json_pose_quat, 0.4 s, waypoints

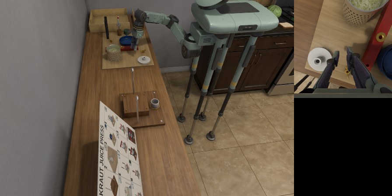R 632 -156 94, 21 8 -97, 35 -94 -1, 21. Base. Camera 743 1206 907, -11 -69 -71, -99 15 1
{"arm": {"position": [0.632, -0.156, 0.094], "rotation": [0.023, -0.978, -0.174, -0.113], "gripper": 0.021}, "base": [0.000, 0.000, 0.000]}

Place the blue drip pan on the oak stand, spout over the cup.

{"arm": {"position": [0.666, -0.303, 0.088], "rotation": [0.010, -0.981, -0.184, -0.059]}}
